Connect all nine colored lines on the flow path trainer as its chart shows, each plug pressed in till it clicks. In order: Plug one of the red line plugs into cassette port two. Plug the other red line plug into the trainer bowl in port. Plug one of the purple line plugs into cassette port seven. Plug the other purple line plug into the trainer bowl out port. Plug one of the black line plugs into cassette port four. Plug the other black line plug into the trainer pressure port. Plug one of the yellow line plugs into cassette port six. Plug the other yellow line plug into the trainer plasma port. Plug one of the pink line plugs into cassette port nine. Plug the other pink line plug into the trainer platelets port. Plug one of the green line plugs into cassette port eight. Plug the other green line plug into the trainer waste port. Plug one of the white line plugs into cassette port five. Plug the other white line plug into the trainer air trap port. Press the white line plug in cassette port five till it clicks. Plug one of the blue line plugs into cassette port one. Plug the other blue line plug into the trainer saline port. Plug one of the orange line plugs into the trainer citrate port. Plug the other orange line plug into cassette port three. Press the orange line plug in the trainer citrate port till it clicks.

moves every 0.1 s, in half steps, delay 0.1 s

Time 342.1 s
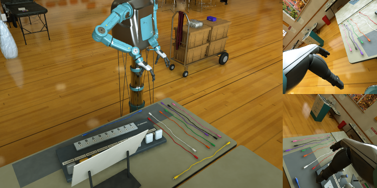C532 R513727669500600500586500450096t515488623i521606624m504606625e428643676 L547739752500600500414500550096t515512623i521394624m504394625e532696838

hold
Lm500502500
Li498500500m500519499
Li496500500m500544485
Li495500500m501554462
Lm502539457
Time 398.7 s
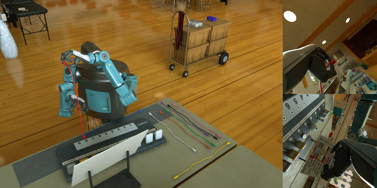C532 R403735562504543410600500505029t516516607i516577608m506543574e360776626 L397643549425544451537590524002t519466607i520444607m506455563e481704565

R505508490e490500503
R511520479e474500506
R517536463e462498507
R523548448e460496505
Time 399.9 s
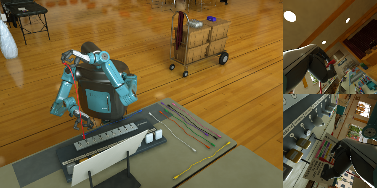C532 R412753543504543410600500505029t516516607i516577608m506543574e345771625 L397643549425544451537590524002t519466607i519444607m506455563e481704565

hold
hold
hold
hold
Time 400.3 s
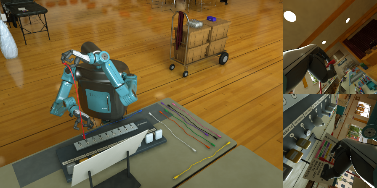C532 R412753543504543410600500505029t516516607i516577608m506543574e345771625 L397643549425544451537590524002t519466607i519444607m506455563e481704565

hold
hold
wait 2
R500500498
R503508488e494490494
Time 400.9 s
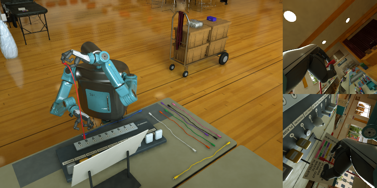C532 R412753543504543410600500505029t516516607i516577608m506543574e345771625 L397643549425544451537590524002t519466606i519444607m506455563e481704565

R506516474e485482487
R507520461e485474481
R507520455e489472479
R503512454
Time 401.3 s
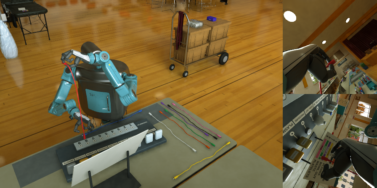C532 R413755539504543410600500505029t516516607i516577608m506543574e343768622 L397644549425544451537590524002t519466606i519444607m506455563e481704565

R501508458t500502499i500497500
R502504466t500504499i500496500
R502502476i500499500
R501500488t500503499i500498499m500500499
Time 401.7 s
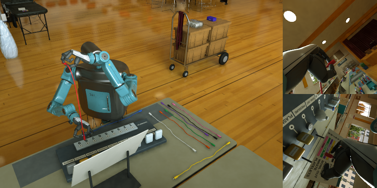C532 R413758530504543410600500505026t516518607i516575608m506543574e344764618 L397643549425544451537590524002t519466606i519444607m506455563e481704565

Rt500501500i500499500m501500500
Ri500498499
Rt500502500i500496499m500500498
Rt501503500i501496500m500500501
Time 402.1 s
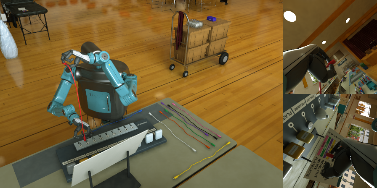C532 R414757528505543410600500505023t516520606i517573607m507543574e344763618 L397643549425544451537590524002t519466606i519444607m506455563e481704565

Rt501505500i500496501m500500501
Ri501496501m500500501
Rt500503500i500495500
Rt500502500i500495500
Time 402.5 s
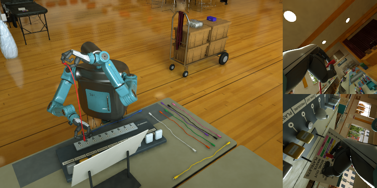C532 R414757528504543410600500505016t517525606i517568608m506543574e344763618 L397643549425544451537590524002t519466606i519444607m506455563e481704565

Rt500502500i500495500
Rt501503500i501495500
Rt501503500i501495500
Rt500504500i500495500
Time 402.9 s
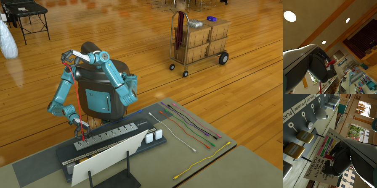C532 R414758528504543410600500505010t517528606i518562608m506543574e344763618 L397643549425544451537590524002t519466606i519444607m506455563e481704565

Rt500504500i500495500
Rt500504500i501495500
Ri500497500
Rt500500499i500498499
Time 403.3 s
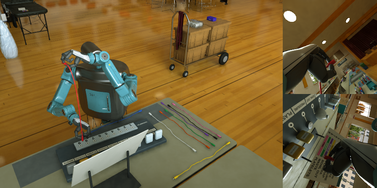C532 R414758528504543410600500505003t518532607i519557608m506543574e344763618 L397643549425544451537590524002t519466606i519444607m506455563e481704565

Rt501503498i501497497m500500497 Lt499493497
Rt501505497i501495496
Rm500500497
Rt500505498i501494498m500500497
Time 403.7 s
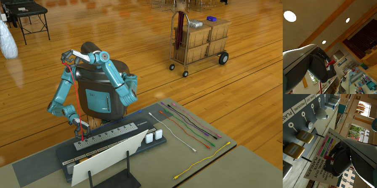C532 R414757528504543410600500505002t518533606i519556608m506544572e344763618 L397643549425544451537590524002t518466607i519444607m506455563e481704565

Rm500500497
Ri501493497m500500497
Rm500500497
hold
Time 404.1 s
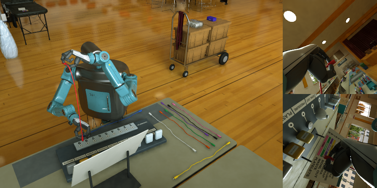C532 R414757528504543410600500505001t518534607i519556608m506544568e344763618 L397643549425544451537590524002t518466607i519444608m506455563e481704565

Rm500500497
hold
hold
R500494500m500501498e496490498 L500494502
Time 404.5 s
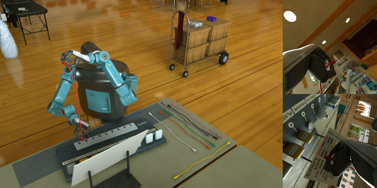C532 R414757528504543410600500505001t518534607i519556608m507544565e344763618 L397643549425544451537590524002t518466607i519444608m506455563e481704565

R500482500e490470499 L500482504e494488504
R500466500e488448501 L502466506498500500500e489476509
R500452502e490436503 L502452504e489466511
R500444502e492430501 L500444502e489454513
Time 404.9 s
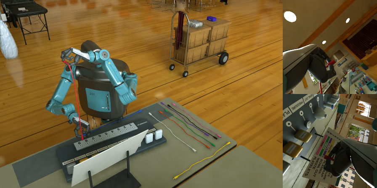C532 R413754528504543410600500505002t518534607i519556608m507545563e343757617 L397640550425544451537590524002t518466607i519444608m506455563e480702566

R500448500e494434502 L500448500e491454513
R500456500e496440504 L500456500e495462510
R500458500e498444506 L500458500e495464510
R500458500e498444506 L500458498e497462510
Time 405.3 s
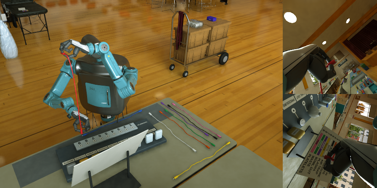C532 R414744528504543410600500505002t518534607i519556608m507545563e342743618 L398630550425544451537590523002t518466607i519444608m506455563e478692568

R500456500e498442504 L498456498e497460510
R500460498e498446504 L498460496e497464508
R500464498e498448504 L500462496e495466508
R500474500e498454506 L500472496e496474506
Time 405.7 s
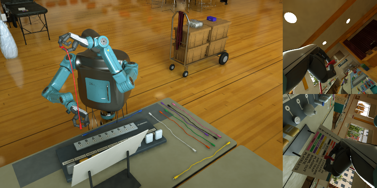C532 R414734528504543410600500505002t518534607i519556608m507545563e341731619 L397620550424544451537590523002t518466607i519444608m506455563e477684570

R500486500e498466506 Le496488504
L498498498
R498502498 L498502498502500500500
hold
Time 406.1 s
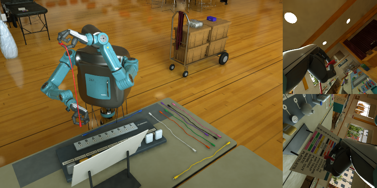C532 R414730528505543410600500505002t518534607i519556608m507545563e341724620 L397616549424544451537590523002t518466607i519444608m506455563e477681571

hold
L502496502
hold
hold
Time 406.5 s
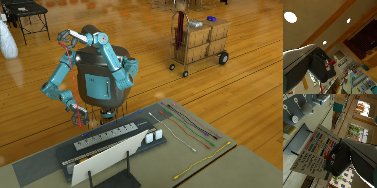C532 R413730528505543410600500505002t518534607i519556608m507545563e341725620 L397616549424544451537590524002t518466607i519444608m506455563e476681571

B500500501
L500500500 B499498506
B498496514
B498493524
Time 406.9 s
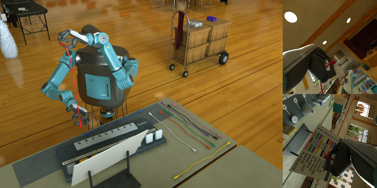C532 R414730528505543410600500506002t518534607i519556608m507545563e341725620 L398616549425544451537590524002t518466607i519444608m506455563e477681572

B497490533
B496488540
B495486547
B495484554
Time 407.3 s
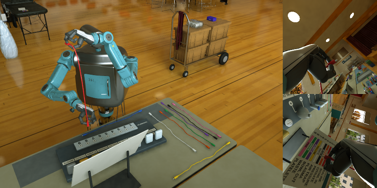C532 R427730530515543411599500517002t518534607i519556608m507545563e343725614 L408616549431544443534590528002t518466607i519444608m506455563e483681579

B494482561
B494481567
B494480571
B493478575
